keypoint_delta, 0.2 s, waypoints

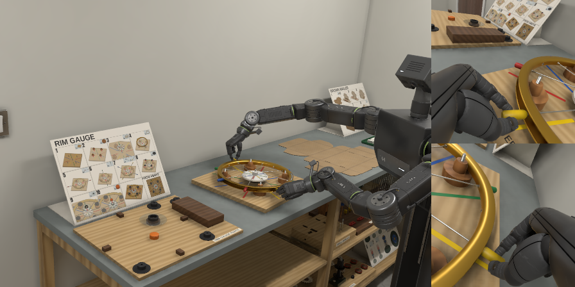R 132 729 2023, 6 99 -13, -89 -1 -45, 2, tips 13 28 104, 14 48 105, 6 38 53, -9 36 47, -17 33 44. L 301 733 1695, -42 60 68, 85 0 52, 2, tips 13 -28 104, 14 -48 106, 6 -37 53, -8 -36 47, -17 -34 44. Base. Camera 787, 2 31 95, 100 -7 0

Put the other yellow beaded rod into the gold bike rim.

R504500491496501498504501502t501511497i502489495m500499501r500500500l501500500 L495500509497500497505500501t502488496i501512495r500501499l500499500 B500500500
